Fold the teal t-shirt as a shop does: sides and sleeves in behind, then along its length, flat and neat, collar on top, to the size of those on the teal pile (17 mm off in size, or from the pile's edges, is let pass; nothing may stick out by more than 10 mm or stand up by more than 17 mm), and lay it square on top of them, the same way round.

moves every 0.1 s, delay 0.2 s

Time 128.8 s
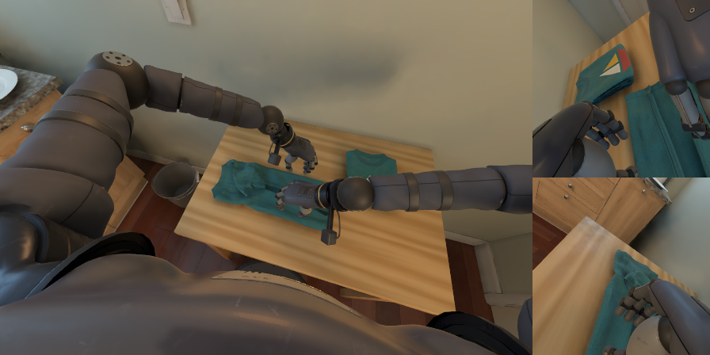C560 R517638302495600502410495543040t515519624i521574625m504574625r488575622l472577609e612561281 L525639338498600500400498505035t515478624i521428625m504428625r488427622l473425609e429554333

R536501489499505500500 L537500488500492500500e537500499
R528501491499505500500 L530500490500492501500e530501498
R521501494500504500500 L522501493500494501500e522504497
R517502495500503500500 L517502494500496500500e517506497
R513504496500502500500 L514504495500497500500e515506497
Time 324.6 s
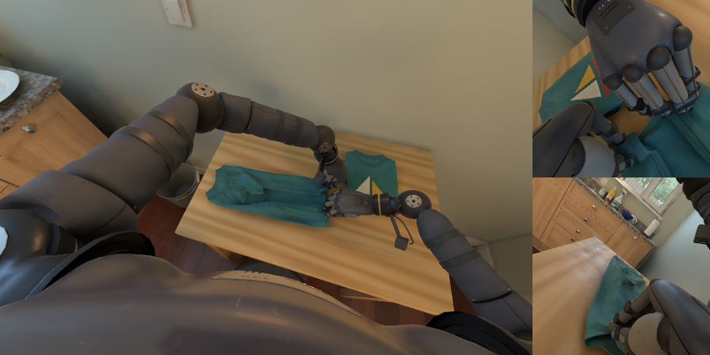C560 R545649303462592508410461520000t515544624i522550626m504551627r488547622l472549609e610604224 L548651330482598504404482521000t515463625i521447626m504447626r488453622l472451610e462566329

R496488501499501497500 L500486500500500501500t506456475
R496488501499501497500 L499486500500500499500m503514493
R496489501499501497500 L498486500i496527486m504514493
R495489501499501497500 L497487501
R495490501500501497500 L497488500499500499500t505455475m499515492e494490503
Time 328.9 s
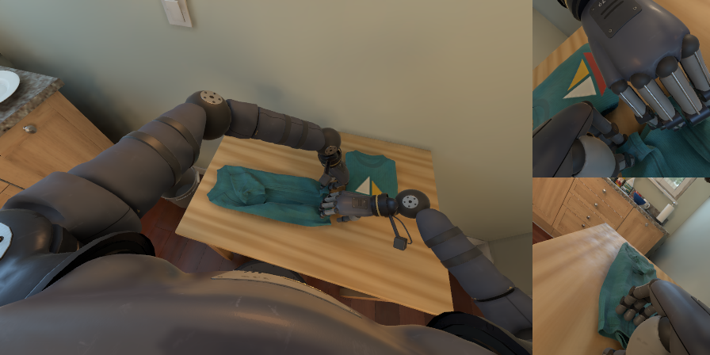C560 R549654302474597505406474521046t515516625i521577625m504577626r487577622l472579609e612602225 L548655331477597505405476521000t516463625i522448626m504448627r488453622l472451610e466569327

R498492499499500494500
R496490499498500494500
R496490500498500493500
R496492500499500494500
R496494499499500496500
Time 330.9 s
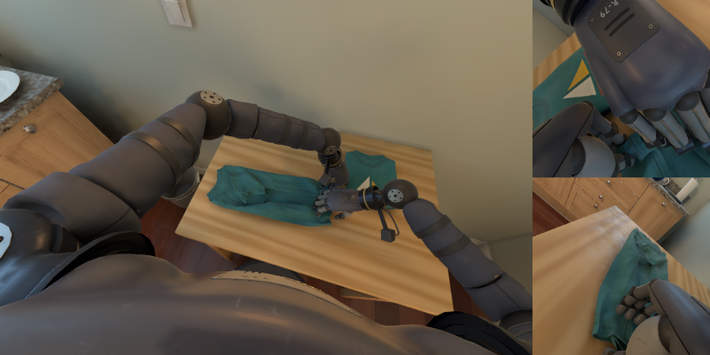C560 R546654305492600501403492522046t515516624i521578626m504578626r487578622l472580609e611603232 L548655331477597505405476521000t516463625i522448626m504448627r488453622l472451610e466569327

R500503501
hold
Rt499500500
hold
Rt499501500i500499500m500499500r500499500l500498500
R499503501500500501500t499505500i500495500m500495500r500495500l500493500
R497503501i500495500
R496503501500500502500i500495500m500495500r500495500l500494500
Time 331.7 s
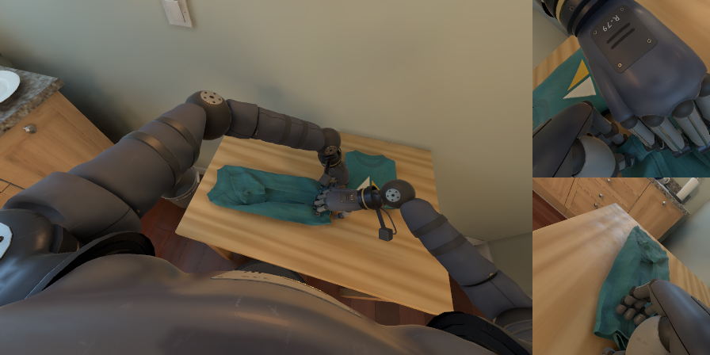C560 R547656306492600502403492522046t516516624i521577626m504577625r487578622l472580609e610604233 L548655331477597505405476521000t516463625i522448626m504448627r488453622l472451610e466569327

R496503500t499505500i500494500m500495500r500494500l500494500
R497503500501500502500i500494500m500495500r500494500l500495500
R497503500501500503500t500505500i500494500m500495500r500494500l500495500
R497503500500500503500t500506500i500494500m500495500r500494500l500495500
R496504500500500503500t500506500i500494500m500495500r500494500l500495500
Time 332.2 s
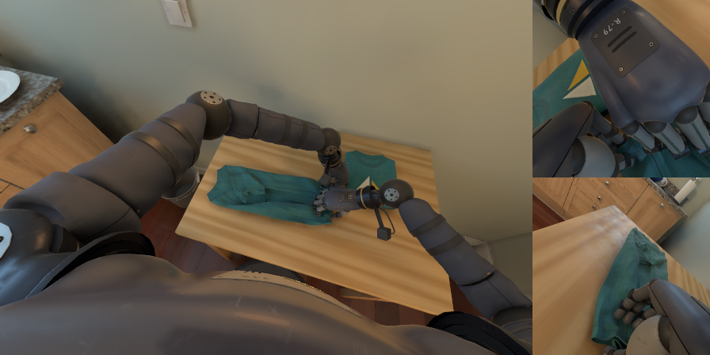C560 R545656306490600502403490522037t515518624i521569626m504570625r487569622l472570609e609604233 L548655331477597505405476521000t516463625i522448626m504448627r488453622l472451610e466569327

R496504500500500503500t500507500i500494500m500495500r500494500l500495500
R496504500501500504500t500508500i500494500m500495500r500494500l500496500
R496505500501500505500t500508500i500494500m500495500r500494500l500496500
R497505500501500506500t500509500i500494500m500495500r500494500l500496500
R496505500501500507500t500509500i500493500m500495500r500494500l500496500
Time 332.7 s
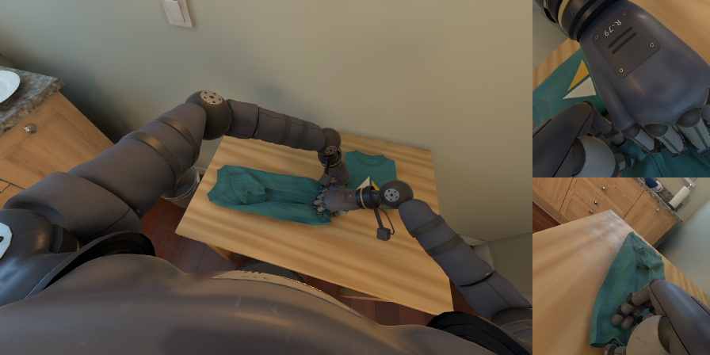C560 R543655307485599503404485522024t515522625i521559626m504562625r487559622l472561609e609605233 L548655331477597505405476521000t516463625i522448626m504448627r488453622l472451610e466569327

R496505500501500508500t500509499i500493499m500495500r500494499l501495500
R497505500501500507500t500508499i500493498m500495500r500494499l501495500
Rt500507500m500495500l500495500
Rm500494500l500496500
Rt500507499m500494499l500496500
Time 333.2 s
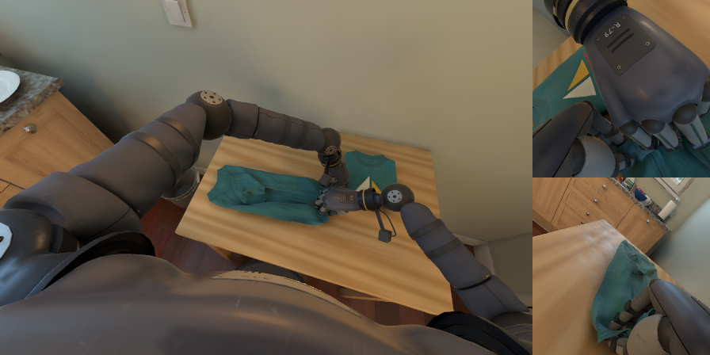C560 R542655307475597505406474522004t515533624i521550625m504554626r487549621l473554609e608606231 L548655331477597505405476521000t516463625i522448626m504448627r488453622l472451610e466569327

R499505499t501513496i499494498m500496498
Rt503528488i498486494m501492495
Rt505541479i497477489m501488493
Rt506542476i499475487m501487493
hold
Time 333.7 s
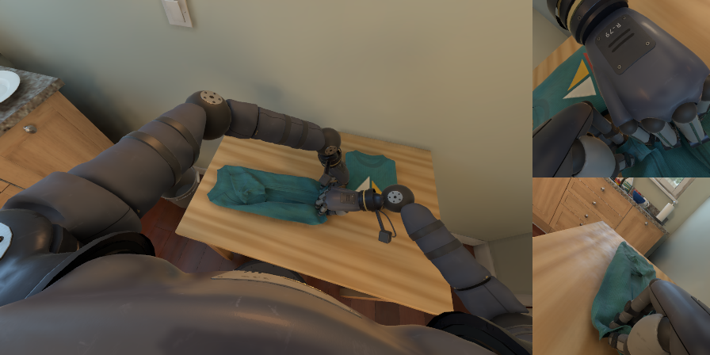C560 R542655307474596506406473521000t515536625i521550626m504551626r487547621l472549609e608606230 L548655331477597505405476521000t516463625i522448626m504448627r488453622l472451610e466569327

Rt506542476
hold
R500502498
R500499498 L499497500
R501496498500500501500 L499493500500500499500
R502492498500500502500 L499490500500500498500
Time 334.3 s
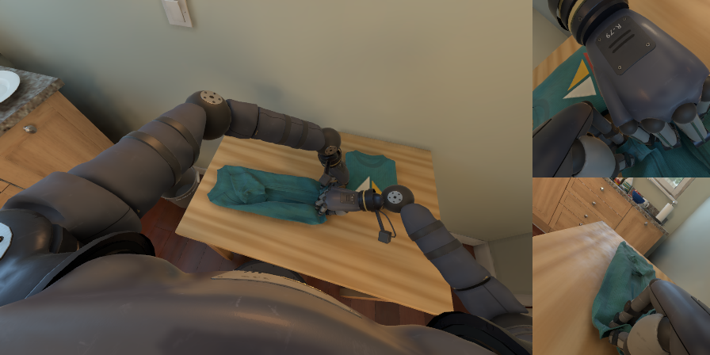C560 R542655307474596506406473521000t515538625i521551626m505551626r487547621l472549609e607606230 L548655331477597505405476521000t516463625i522448626m504448627r488453622l472451610e466569327

R502488499500500502500 L498489501
R502486499501500502500 L498487501499500498500
R501485500 L498486500499500498500
R500485500500500500500 L497486500
R498484500499501498500 L497486501500500499500
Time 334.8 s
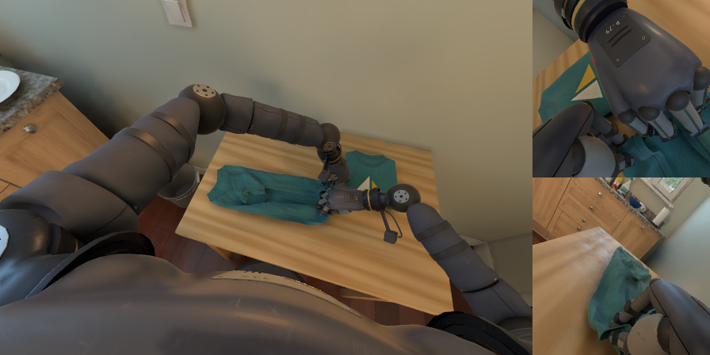C560 R543651306471595507407470521000t515538624i521551626m506551626r487547621l472549609e609605229 L548649331479598505405479521000t516463625i522448626m504448627r488453622l472451610e463566329

R497484500 L497486501
R496485500499501498500 L496487500499500499500
R496487500499501498500 L496488501
R496489500499501497500 L497489501500500499500
R496490500500501498500 L497491501500500499500
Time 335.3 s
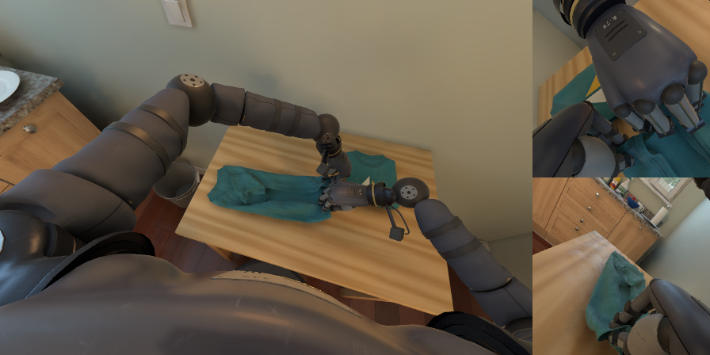C560 R542642306473596506407472523000t515538624i521551626m506551626r487547621l472549609e611602230 L546642331481598504404481521000t516463625i522448626m504448627r488453622l472451610e458563330

R497492500500501499500 L498494500
L499497500
hold
hold
hold
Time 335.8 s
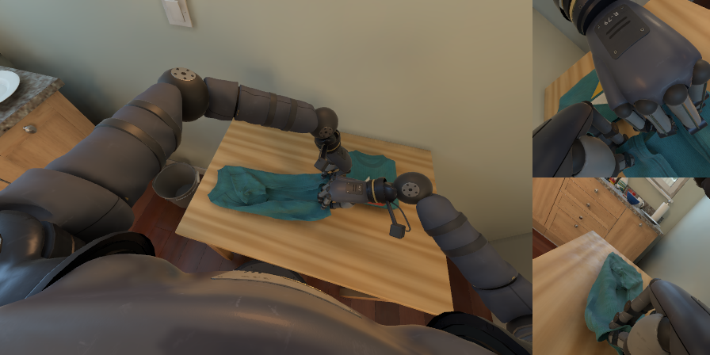C560 R540638306476597506406476525000t515538624i521551626m506551626r487547621l472549609e612601231 L545638331483598504404482522000t516463625i522448626m504448627r488453622l472451610e456561331

hold
R496495501 L497495500500500499500e496493502
R493490501500500499500 L494490501
R491487501 L491486502
R490486500500500499500 L490486502
R488485500500500499500 L489484502499500499500
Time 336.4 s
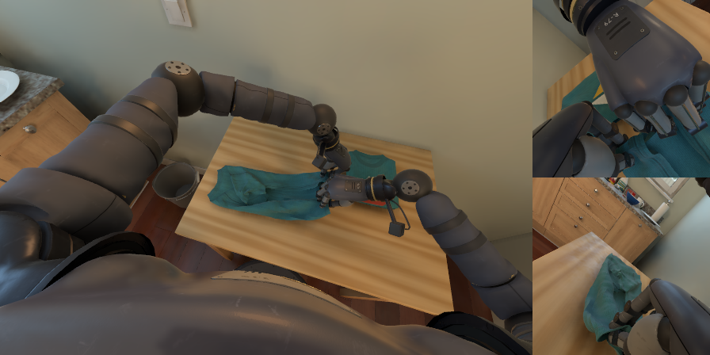C560 R538635307477597506406476525000t515538624i521551626m506551626r487547621l472549609e612601233 L543635332484599504404483522000t516463625i522448626m504448627r488453622l472451610e454558332

R487484501 L487484502
R485483502499500499500 L486483503500500499500
R483482502 L485482503500500498500
R482482502500500498500 L482482504499500498500
R481482502500500497500 L480483504499500498500
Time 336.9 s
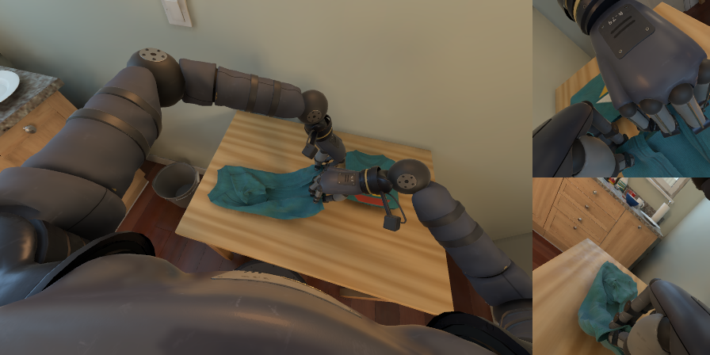C560 R531627307478598505406478525000t515538624i521551626m506551626r487547621l472549609e611602238 L537626333485599504404485522000t516463625i522448626m504448627r488453622l472451610e446554333

R478482503499500497500 L479482504499500497500e472491499
R476481504499500496500 L477482504499500496500e469490498
R474482504499500495500 L474482505499500496500
R473484504498500495500 L472484505499500496500
R471484505499500495500 L472485506499500495500
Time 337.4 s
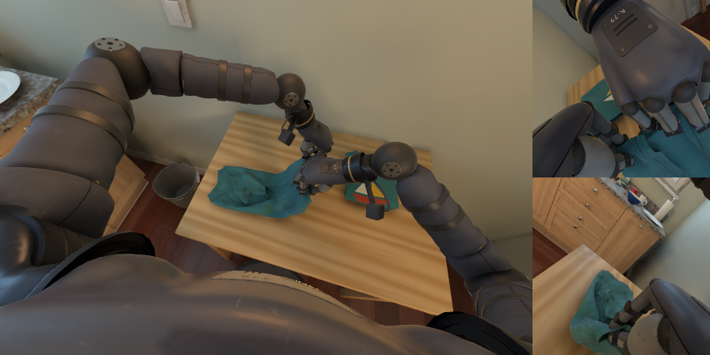C560 R520617309485599504405484525000t515538624i521551626m506551626r487547621l472549609e605603251 L526617335491600502403491522000t516463625i522447626m504448627r488453622l472451610e432549333

R470487505499500495500 L470488506498500494500
R469489505498500494500 L468490506498500494500
R467490506498500494500 L467491506498500494500
R466492506498500493500 L467493506498500494500e465504484
R466494506499500493500 L467495507498500493500e466505482
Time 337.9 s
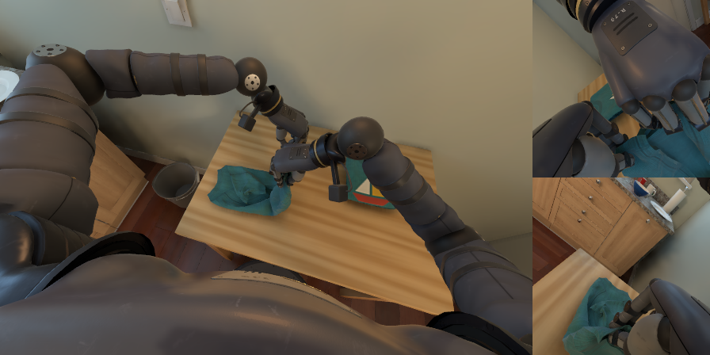C560 R505610311495600501403495525000t515538624i521551626m506551626r487547621l472549609e592603271 L510610338502600500402502522000t516462625i522447626m504448627r488453622l472451610e412550329

R467497506499500494500 L467498507498500493500e468506481
R468501506499500494500 L467502506498500494500
R468505506498500494500 L468505506499500494500
R468507507499500494500 L469508507499500495500
R470510506499500495500 L471510507498500495500
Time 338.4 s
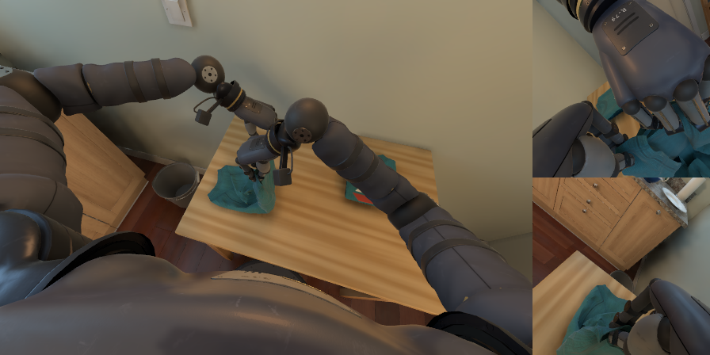C560 R487608315507600498404508525000t515538624i521551626m506551626r487547621l472549609e573598286 L493608341514599497403515522000t516462625i522447626m504448627r488453622l472451610e394553319

R472511506499500495500e475490512 L472511506498500494500
R475511505499500496500e482484514 L475512505499500495500
R478511505499500497500e486482514 L478512505499500495500
R481513504499500497500e488484511 L481513504499500495500
R483515504500500498500e489486509 L482515504499500496500
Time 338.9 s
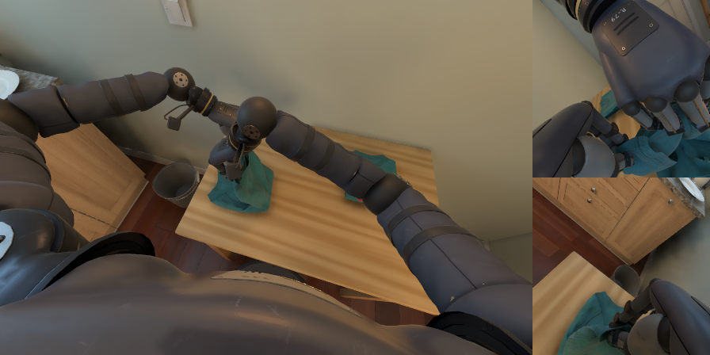C560 R473614318517598495405518525000t515538624i521551626m506551626r487547621l472549609e559593294 L479614345524597495405525521000t516462625i522447626m504448627r488453622l472451610e384558309

R484515503500500498500e491487508 L483516504499500496500
R485515503e491487508 L485516504499500496500
R487515503500500499500e492488507 L487515503499500496500
R489515503500500499500e492489506 L489515502499500497500
R491513502499500499500e493488506 L491514502499500497500
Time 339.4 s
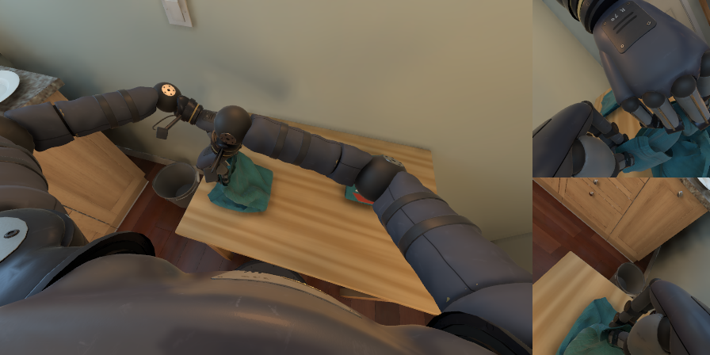C560 R464622320521598494406522525000t515538624i521551626m506551626r487547621l472549609e553585299 L470622347532594493408533521000t516462625i522447626m504448627r488453622l472451610e381562304

R493512501500500499500e494488506 L493512501500500497500
R496507500500500499500e496493503 L496507501
Re498497501
hold
R501500500
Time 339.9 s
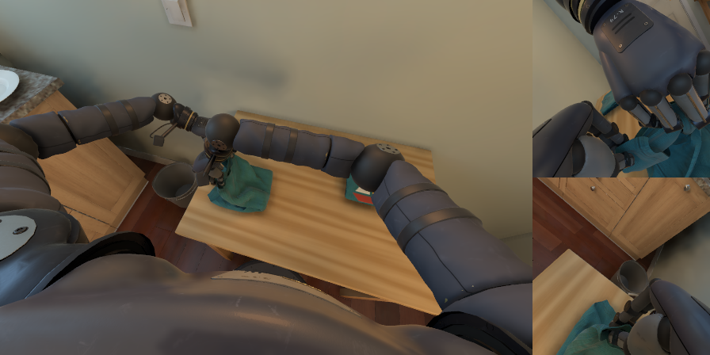C560 R460628321524597494406524524000t515538624i521551626m506551626r487547621l472549609e549579302 L466628348537593493410538520000t516462625i522447626m504448627r488453622l472451610e380566302

hold
hold
R497499500 L497499500499500499500
R495498501 L495498501
R493498501 L493498502500500499500
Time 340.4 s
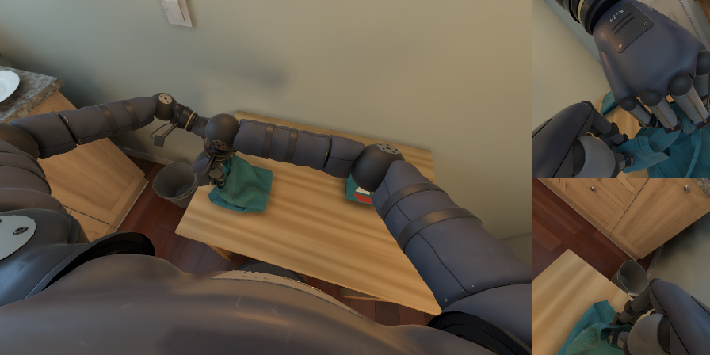C560 R460628321523597494406524524000t515538624i521551626m506551626r487547621l472549609e549579302 L466628347537593492410537520000t516462625i522447626m504448627r488453622l472451610e380566303

R492498501 L492499502500500498500
R491499501 L491500502499500498500
R492500501 L491500502499500498500
R492503501500500501500 L492502501500500497500
R493505501 L493505501500500497500
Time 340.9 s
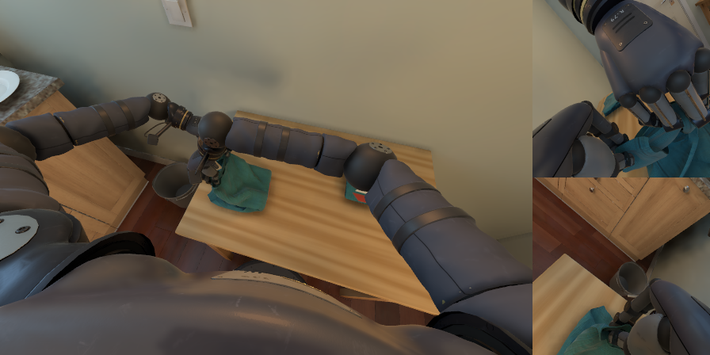C560 R456627322523597494406524524000t515538624i521551626m506551626r487547621l472549609e545578302 L462627348539591491411540520000t516462625i522447626m504447627r488453622l472451610e379566301

R495507500 L494508501499500498500
R496508500501500501500 L495508502499500498500
R497508500 L496509501
R498507500 L498507500500500499500
R498504500 L500504500
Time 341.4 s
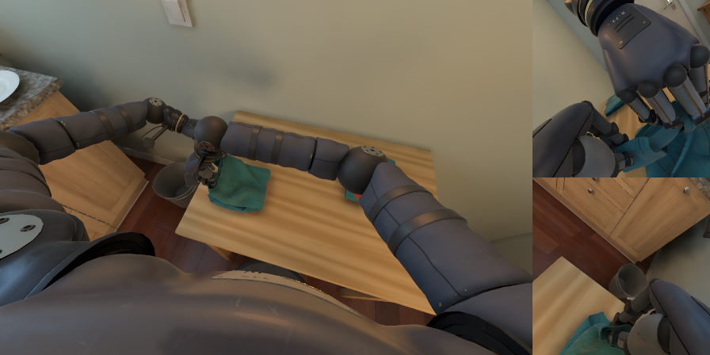C560 R452631322522597494406523525000t515538624i521551626m506551626r487547621l472549609e542580301 L458631349544589490413545519000t516462625i522447627m504447627r488453622l472451610e379568301

L500501500
R500500500
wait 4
L500500500
hold
hold
hold
R499503500 L499503500
R498506500 L497507500500500499500
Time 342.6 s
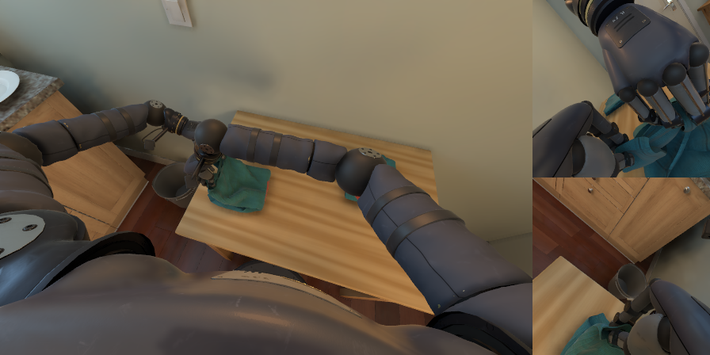C560 R452632322522597494406522525000t515538624i521551626m506551626r487547621l472549609e542581301 L458632349544589490413545519000t516462625i522447627m504447627r488453622l472451610e380569301

R496509500500500501500 L496509501
R496511501500499501500 L496511501500500498500
R496513501500499501500 L496513501e504514498
R495514501 L495514501499500498500e505517497
R495515500501499501500 L495515501e505514498
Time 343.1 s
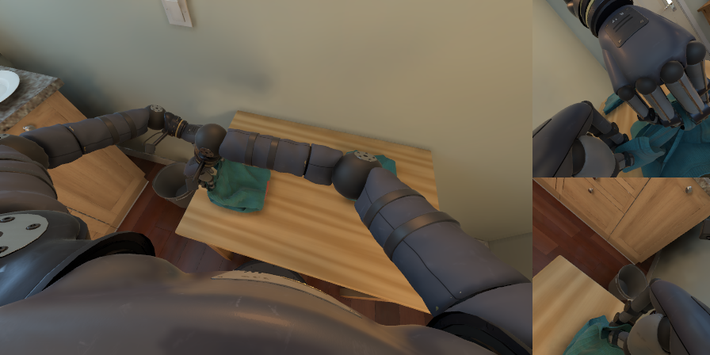C560 R450637323521598494405522524000t515538624i521551626m506551626r487547621l472549609e540582300 L456637350546588490414547519000t516462625i522447627m504447627r488453622l472451610e381571301

R496515500501499502500 L495516501e506513499
R497516501501499503500 L497516501500500499500e507514499
R498515501 L497515501e506512499
R498514501500500502500 L497514501
R497512500500499502500 L497512500
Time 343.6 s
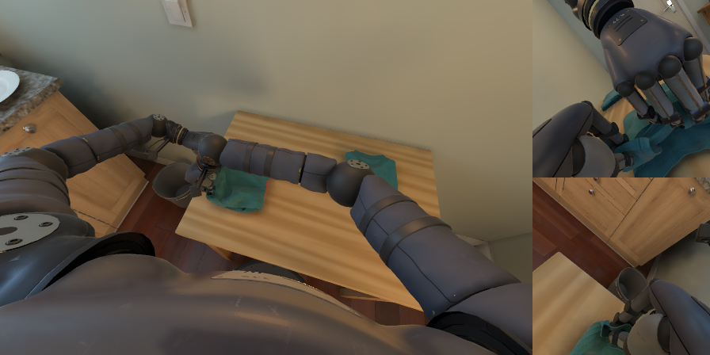C560 R448645323518598496404518523000t515538624i521551626m506551626r487547621l472549609e538586297 L454645350548587489415549519000t516462625i522447627m504447627r488453622l472451610e384579300

R498510500 L498510500
R499508500501500501500 L499508500
R500505499 L500505500500500499500
R501502500500500501500
hold
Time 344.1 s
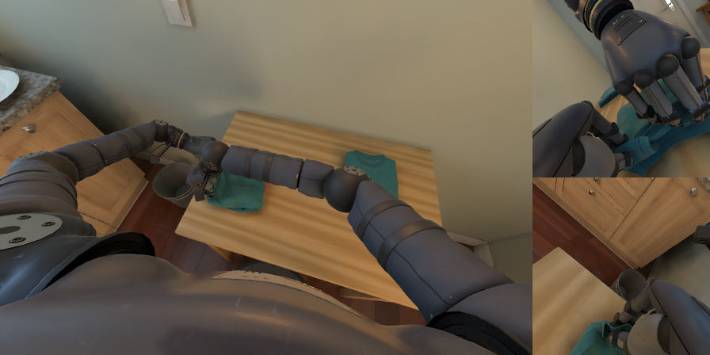C560 R447650323516599496404516522000t515538624i521551626m506551626r487547621l472549609e537589296 L453650350548587489415550519000t516462625i522447627m504447627r488453622l472451610e386583300

hold
hold
hold
R498499500500499502500t505540477 L498499500500500502500
R496499500501498505500t504532484i498482492m499492495r500504501l499504501 L496499501501500504500t503465482i497521490m500510494r499496500l499497500
R495499501501497506500t501510495i499500498m498506498r500512501l498511501 L495499501501500504500t500489495i498501499m500496498r499486501l498487501
